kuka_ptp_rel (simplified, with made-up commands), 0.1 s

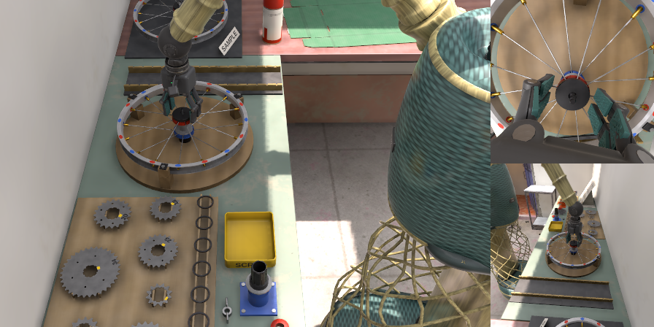R joints 135 -4 0 101 4 -34 101, 762 -191 123, 0 0 -100, 98 -21 0, 72. Torso joints 787. Base. Camera 375 949 1130, 12 -69 -72, -98 -18 0

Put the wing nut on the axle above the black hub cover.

PTP_REL {A1 0.37, A2 -0.06, A3 0.16, A4 0.11, A5 -0.11, A6 -0.24, A7 -0.25}
